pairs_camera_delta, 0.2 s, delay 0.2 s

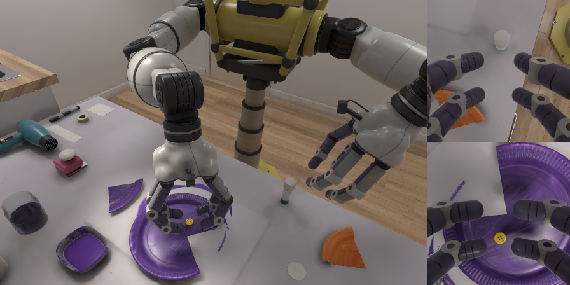R -58 209 658, 5 94 34, -98 11 -18, 35, tips 29 -31 211, 29 30 211, -29 30 211, -29 -30 211. L 287 90 663, -40 63 67, 34 -57 74, 41, tips 29 33 235, 29 -34 235, -29 -34 235, -29 34 235. Camera 610, 2 -79 -61

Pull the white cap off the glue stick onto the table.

R: position x=+42 y=-46 z=+6 rotation rx=-0.9 ry=-10.2 rz=-9.1 grip=+11 thumb thumb_x=+0 thumb_y=-5 thumb_z=+0 index index_x=+0 index_y=+6 index_z=+0 middle middle_x=+0 middle_y=+6 middle_z=+0 ring ring_x=+0 ring_y=-6 ring_z=+0 | L: position x=+0 y=+0 z=+0 grip=+1 thumb thumb_x=+0 thumb_y=+1 thumb_z=+0 index index_x=+0 index_y=-1 index_z=+0 middle middle_x=+0 middle_y=+0 middle_z=+0 ring ring_x=+0 ring_y=+0 ring_z=+0
